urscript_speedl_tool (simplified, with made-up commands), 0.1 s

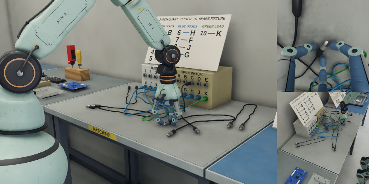R 97 400 1053, 0 100 0, -62 0 79, 36, tips 0 -25 147, 23 13 147, -23 13 147. Base. Camera 415, -1 26 97, 100 4 0

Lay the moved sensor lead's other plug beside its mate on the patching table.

speedl(in_tool([0.001, 0.000, 0.008, 0.00, 0.00, 0.00]), a=5)
rq_move(194)
set_thumb([0.000, 0.025, 0.000])
set_index([-0.025, -0.015, 0.000])
set_middle([0.026, -0.015, -0.001])
set_base([0.000, 0.000, 0.00])
